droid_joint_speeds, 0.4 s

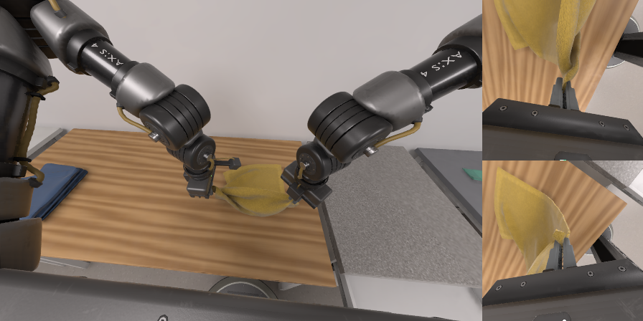R joints 124 13 -118 139 -57 2 77, 378 -130 398, 13 0 -99, -72 -68 -9, 4. L joints 124 12 -118 138 -57 2 -62, 383 127 398, 13 0 -99, -99 2 -13, 3. Torso joints 805. Base. Head 5 48. Camera 129 7 828, 67 6 -74, 9 -100 0

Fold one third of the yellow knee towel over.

[0.33, 0.08, 0.08, -0.11, -0.07, 0.18, -0.12, 0.98, 0.30, 0.09, 0.11, -0.10, -0.10, 0.16, -0.12, 1.00, -0.002, 0.000, 0.000, 0.000, 0.00, 0.00]
